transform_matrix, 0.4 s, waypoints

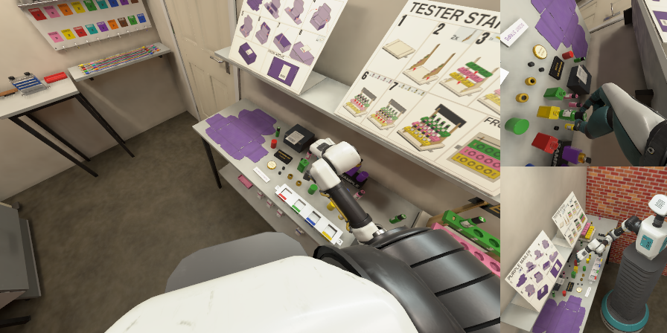R 391 -399 171, 8 -50 -86, 99 16 0, 7, tips 15 30 124, 16 60 125, 6 45 62, -10 43 56, -22 42 51. Base. Head -14 55. Camera 63 -20 711, 55 -14 -82, -24 -97 0
matrix: -0.142 0.987 0.079 0.391 0.853 0.163 -0.497 -0.399 -0.503 -0.004 -0.864 0.171; gripper: 0.007; thumb: 0.015 0.030 0.124; index: 0.016 0.060 0.125; middle: 0.006 0.045 0.062; ring: -0.010 0.043 0.056; little: -0.022 0.042 0.051
base: 0.000 0.000 0.000
head: -0.245 0.961

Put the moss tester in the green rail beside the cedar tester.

matrix: -0.142 0.987 0.080 0.390 0.853 0.163 -0.495 -0.401 -0.502 -0.002 -0.865 0.171; gripper: 0.000; thumb: 0.016 0.039 0.122; index: 0.017 0.052 0.123; ring: -0.011 0.042 0.057; little: -0.021 0.042 0.051
base: -0.036 -0.030 -0.110
